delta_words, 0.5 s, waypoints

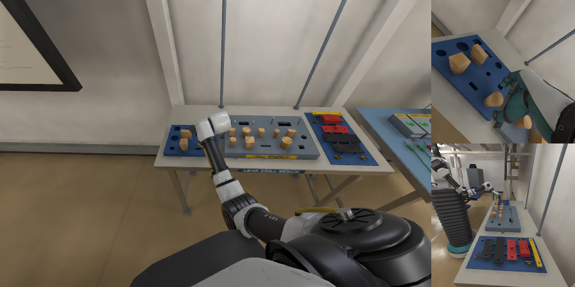R -22 593 547, 0 100 0, -23 0 97, 60, tips 15 9 125, 24 84 125, 6 84 125, -10 40 66, -21 39 59. Base. Head -23 49. Camera 672, 0 75 66, 100 0 0

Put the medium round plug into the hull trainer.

R down 28 close 18t500508500i500490500m500490500r500500500l500501499 B500500500 E501500
